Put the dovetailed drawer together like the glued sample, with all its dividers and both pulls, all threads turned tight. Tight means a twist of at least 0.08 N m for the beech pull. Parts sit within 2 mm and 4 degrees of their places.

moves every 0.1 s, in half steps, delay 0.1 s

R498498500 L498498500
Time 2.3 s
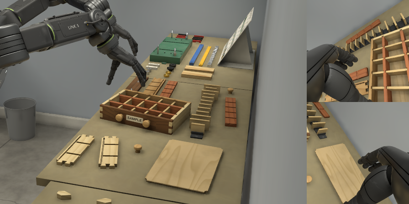C522 R483614566500600500599500514080t513490603i518589604m503590605r489590602l476588586e416573501 L475621668500600500401500487081t513510603i518411604m503410605r489410602l476412586e398574719

hold
Li501500500r500509501l500502501
Lm501500500r500536496l502520506
Li502500500m502500500r502554473l505545497
Lr502544457l506552473
Lr502521462l504533460
hold
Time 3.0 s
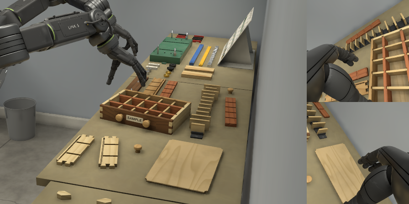C522 R483614566500600500599500514080t513490603i518589604m503590605r489590602l476588586e416573501 L475621668500600500401500487081t513510603i520411604m505410605r491463578l481457583e398574719

Ll500500488
Lr500500496l500500496
Lr500499496l500500498
Ri501500500r500491501l500498501 Lr500500498
Rm501500500r500464495l502480506 Lr500499499
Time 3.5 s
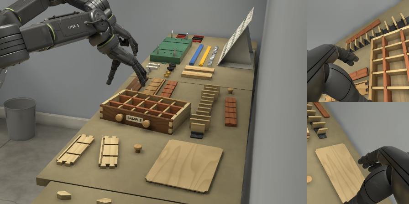C522 R483614566500600500599500514080t513490603i518589604m503590605r489590602l476588586e416573501 L475621668500600500401500487081t513511603i520411604m505410605r491467557l482468551e398574719

Ri502500500m502500500r502446473l505455497
Rr502456456l506448473
Rl503467461
Rl502489470
Rl500500486
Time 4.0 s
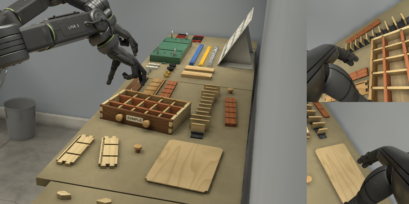C522 R483614566500600500599500514080t513490603i520589604m505590605r491533564l482532565e416573501 L475621668500600500401500487081t513511603i520411604m505410605r492466556l482467550e398574719

Rr500501496l501500495
Rl500501497 B501502499
Rr500501497l500500499 B504508496
Rl500500499 B508516492
B513524488
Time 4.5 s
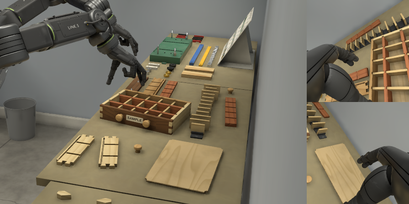C522 R483614566500600500599500513080t513489603i520589604m505590605r491534556l482533550e416573502 L475621668500600500401500487081t513511603i520411604m505410605r492466556l482467550e399574720

B517531484
B520538481
B523544477
B526549475
B529553473
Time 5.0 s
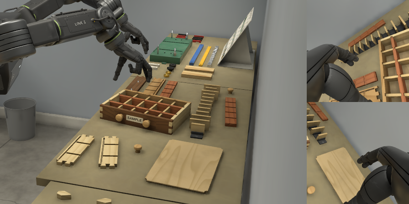C522 R488614577500600500600500507080t513489603i520589604m505590605r491534556l482532550e416572517 L487621679500600500400500493081t513511603i520411604m505410605r492466556l482467550e413574736

B531557471
B533559469
B534561468
B534561468
B533561469
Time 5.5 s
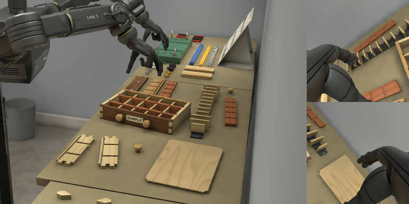C522 R498614594500600500600500496080t513489603i520589604m505590605r491534556l482532550e420573542 L508621696500600500400500505081t513511603i520411604m505410605r492466556l482467550e441574760

B532559470
B530557471
B528553473
R496500498 B526548475
B524543478
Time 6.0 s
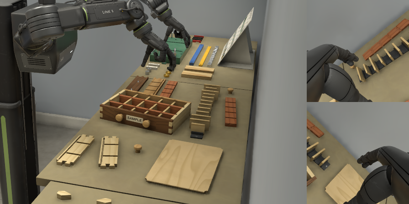C522 R509614611500600500599500484080t513489603i520589604m505590605r491534556l482532550e425573567 L530621711500600500401500516081t513511603i520411604m505410605r491466556l482467550e471574782

L496498496 B520537481
B516530484
B512523488
B508515492
B504507496
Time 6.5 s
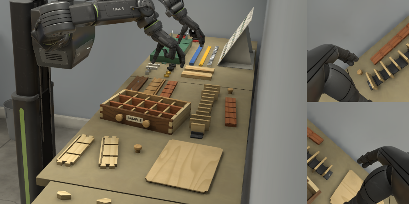C522 R517614620500600500597500478080t513489603i520589604m505590605r491534556l482532550e430573582 L545621718500600500403500522081t513511603i520411604m505410605r492466556l482467550e491574793

hold
hold
hold
hold
hold
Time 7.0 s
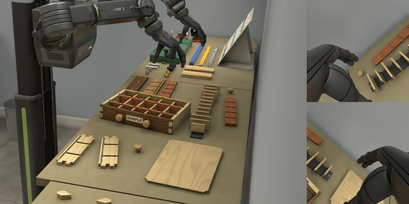C522 R517614620500600500597500477080t513489603i520589604m505590605r491534556l482532550e431573583 L546621717500600500403500523081t513511603i520411604m505410605r492466556l482467550e493574793

L508508504t500496501i500507501m500504500
L518518506t500491501i500512501m500510500
L536536511t500489501i500514501m500512500
L556554516t500487500i500512500m500512500
L575572522t500488500i500511500m500512500
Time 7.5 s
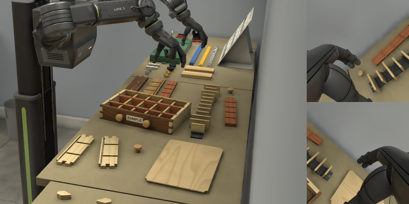C522 R517614620500600500597500477080t513489603i520589604m505590605r491534556l482532550e431573583 L549624718500600500403500523069t513503605i520423606m505419605r491466556l482467550e494575793

L589586524t500489500i500504500m500511500
L595592527t500494500i500504500m500505500e531546473
L597594527t500496500e533546465
L599594527t501486498i500509499m500506499r500500498l500500498
L599596527t500498500i500501500m500502500r500500499l500500499
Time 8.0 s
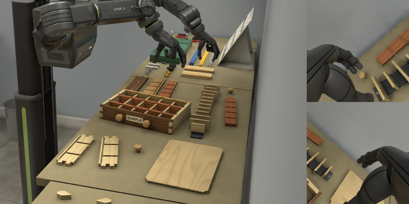C522 R518614620500600500597500477080t513489603i520589604m505590605r491534556l482532550e431572583 L566640723499600500403499523044t513489605i520433606m505432605r491466556l482467550e499584789

L599596527t500502500r500501500
L597594527r500500501
L591588526m500499500l501500501
L583578522
L562560516
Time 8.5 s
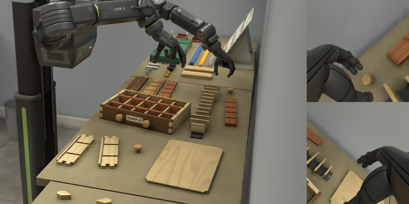C522 R518614620500600500597500477080t513489603i520589604m505590605r491534556l482532550e431573583 L587660728499600500403499523041t513488604i520434606m505434605r492466555l482467550e506597779

L542542513
L522524507
L510510504
hold
hold
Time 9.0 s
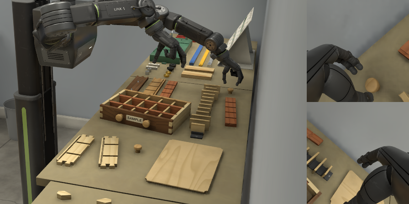C522 R517614620500600500597500477080t513489603i520589604m505590605r491534556l482532550e431573583 L596669731499600500403499523042t513488604i520434606m505433605r492466556l482467550e509605770

hold
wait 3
L494496500
hold
hold
hold
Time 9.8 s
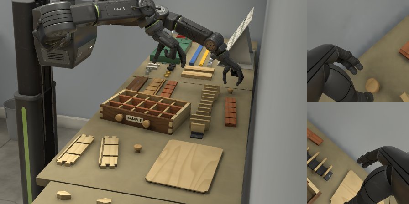C522 R517614620500600500597500477080t513489603i520589604m505590605r491534556l482532550e431573583 L596669731500600500403500523042t513488604i520434606m505433605r492466556l482467550e509605770

hold
Rt500505501i500492501m500494500 L496528502500502500500t500494500i500506500m500505500
Rt500511501i500486501m500489500 L498552502t500488500i500511500m500511500
R496502504500496500500t500511501i500486501m500488500 L496552500t500488500i500512500m500512500
R492508510500490500500t500513500i500489500m500488500 L498532500t500496499i500503499m500502499
R486518518500480500500t500512500i500489500m500488500 Lt501482495i499510497m500508497r500500498l500500498e502504488
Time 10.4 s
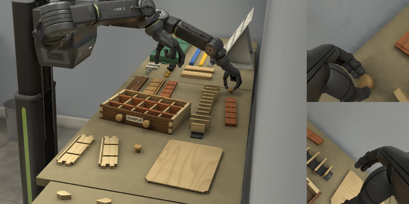C522 R517614620500600500598500478064t513500605i520575606m505578605r491534556l482532550e431573583 L596675731500600500403500524022t513478604i520444606m505444605r492466556l482467550e509609769

R481528527500470502500t500512500i500491500m500488500 Li499509497
R475538535498462502500t500511499i500495499m500494499r500500499 Lm500508498r500500497l500500498
R473544541498456502500t500501500i500498500m500499500r501500500 Lt502483494i498510497m499508497l500500498
R471548545498452502500t500501500i500498500m500498500r501500500 Lt502481494i498511497m499510497r500500498
R469548545500450502500t501516497i499491499m500490498r500500499l500501499 L496494500t503480493r500499498l500499498
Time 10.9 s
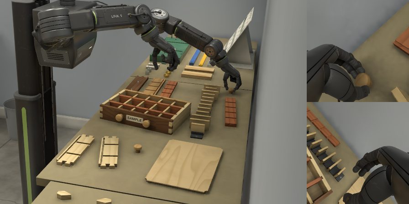C522 R513621626499600499600501501040t513513604i520565605m505567605r492534555l482532550e429576581 L596676731500600500403500524019t513476604i520444605m505444605r492466553l482467547e509609768

R469548545500450502500t500501500i501500500m500498500r499500500l501500500 L496478502t503479493i499512497
R469548545500450502500i500502500e502520494 L496458502t503478492i498513496m500510496r500499498
R469548545500452502500r500500501l500500501e506514498 L490432500t502477491m500511495l500500499
R467548545500452504500i500502500 L478416499t503475490r500499498
R467548545500450504500 L456416495i498514495m500512495l500499499
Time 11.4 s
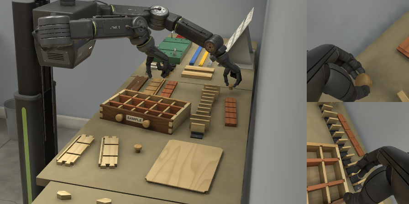C522 R508631635498600497593503536037t513515604i520564605m505565605r492534556l482533550e429581580 L595669731500600500403500524019t513476604i520445605m504445605r492465550l482466546e509606770

R469548545500450502500 L430428494500502500500t503474489i498515495l500499499
R469548545500450502500 L400448489498504500500t503473488m500513494r500500499l500499499
R469548545498450502500 L376466485498506500500t503473489r500500498l500500498e464454581
R469548547498450502500 L362480484t502475490e462462575
R469548545498450502500 L355486482500506502500m500512495r500499499e462470567
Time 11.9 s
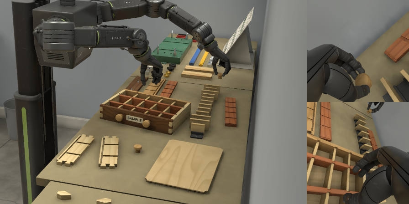C522 R501642644497600495575505566038t513514604i520564605m505565605r492534556l482533550e432585579 L579657728501600500403501526018t513476604i519445605m504445605r492465548l482465544e504594784

R469550545500452502500 L353488482t502477491i499514495m500511495e464478559
R469550545500452502500 L351488482500506502500t502478492i499513496l500499500e465486553
R469548545500452502500 L351488482500506502500t502479492m501510496e467490547
R469548545500450502500 L353488482500506502500t502479493i498512496e471494541
R471544541500454502500 L353488482500506502500t502480493e477496529
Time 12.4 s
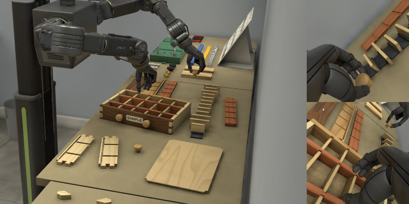C522 R495652653498600494548507588038t513514604i520564605m505565605r492534556l482533550e438588581 L550655724501600500404501529019t513476604i521445605m505445605r492464547l481465543e496589797

R475540537498458502500 L355486482i498511496e483496520
R479530529498468502500 L363488482500506502500i498511497m499509496e488498512
R485522520500478502500 L378488483e494496506
R490512512 L404492489t502478492m499510495e498494500
R494506504500494500500 L432494492
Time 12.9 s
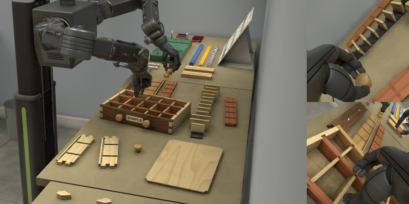C522 R491659659498600492525508597038t513514604i520564605m505565605r492534556l482533550e445591584 L523652721501600500405501533019t513476604i520445605m505445605r492464547l481465543e492589802

L460498495500502502500
Lt502478492i498513496m500511496
Lt502477492
hold
L496500500500500502500
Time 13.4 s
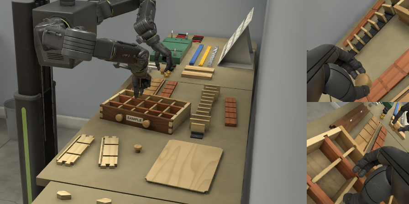C522 R491659660498600492523508597038t513514604i520564605m505565605r492534556l482533550e446591584 L516652720500600500406500533019t512476604i520445605m504445605r492464547l481465543e492588801

Lt503478492i498512496
hold
L498498500t503479492i498511496m500510496
Lt503480493
hold
